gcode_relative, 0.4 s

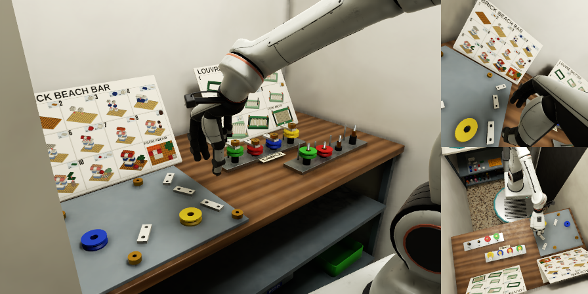R 543 153 948, 2 -1 -100, 100 0 2, 64, tips 21 24 177, 34 109 178, 9 109 178, -14 57 94, -30 55 84. Base. Camera -155 471 1330, 81 -41 -41, -45 -89 -1

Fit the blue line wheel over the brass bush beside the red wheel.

G91 G1 X-11.5 Y95.0 Z0.4 A-0.1 B0.0 C8.0 S63.9
